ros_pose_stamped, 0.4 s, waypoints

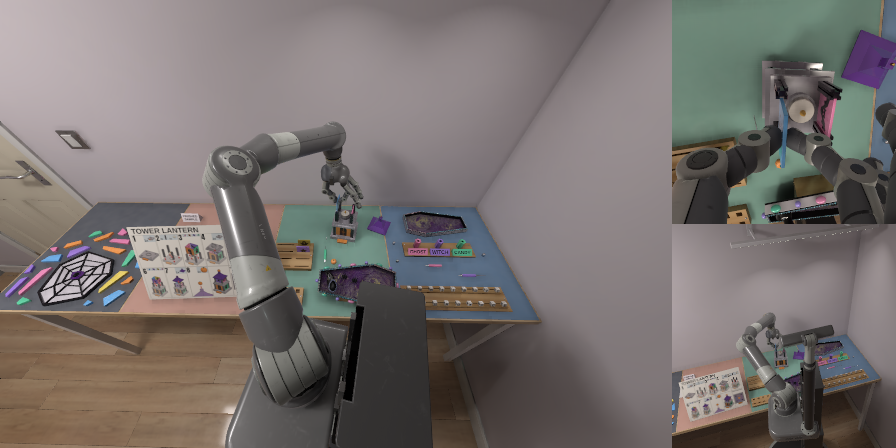R 100 -636 213, -10 -1 -100, -100 -1 10, 0, tips 0 -13 175, 30 94 176, 0 9 178, -30 94 176. Base. Head -78 48. Camera -43 79 859, 14 -65 -74, -98 -21 0
pose: {position: {x: 0.1004, y: -0.6359, z: 0.2127}, orientation: {x: 0.708, y: -0.704, z: -0.032, w: 0.036}}
gripper: {position: 0.0000}
thumb: {thumb_x: 0.0000, thumb_y: -0.0126, thumb_z: 0.1754}
index: {index_x: 0.0303, index_y: 0.0943, index_z: 0.1765}
middle: {middle_x: 0.0000, middle_y: 0.0092, middle_z: 0.1775}
ring: {ring_x: -0.0303, ring_y: 0.0944, ring_z: 0.1762}
base: {forward: 0.0000, left: 0.0000, turn_left: 0.000}
head: {pan: -1.360, tilt: 0.838}

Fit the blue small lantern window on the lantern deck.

pose: {position: {x: 0.0998, y: -0.6362, z: 0.2051}, orientation: {x: 0.708, y: -0.704, z: -0.032, w: 0.036}}
thumb: {thumb_x: 0.0000, thumb_y: -0.0027, thumb_z: 0.1712}
index: {index_x: 0.0303, index_y: 0.0942, index_z: 0.1766}
middle: {middle_x: 0.0000, middle_y: -0.0074, middle_z: 0.1696}
ring: {ring_x: -0.0303, ring_y: 0.0942, ring_z: 0.1762}
